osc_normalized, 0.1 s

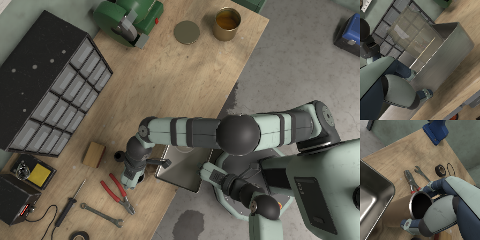R 601 -208 108, -8 -5 -100, 73 68 -9, 43, tips 13 12 104, 18 67 105, 3 68 105, -11 61 102. L 378 -175 121, 16 -21 -96, -70 66 -26, 0, tips 13 -30 104, 18 -41 105, 6 -40 102, -10 -38 102. Camera 474 -184 965, -7 -19 -98, -96 27 2

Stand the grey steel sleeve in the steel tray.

[-0.004, 0.002, 0.135, 0.007, 0.000, 0.000, 0.31, 0.000, 0.000, 0.000, 0.000, 0.000, 0.000, 0.000, 0.000, 0.000, 0.000, 0.000, 0.000, -0.003, 0.001, 0.001, 0.000, 0.000, 0.000, 1.00, 0.000, 0.000, 0.000, 0.000, 0.000, 0.000, 0.001, 0.007, -0.003, 0.000, 0.000, 0.000]
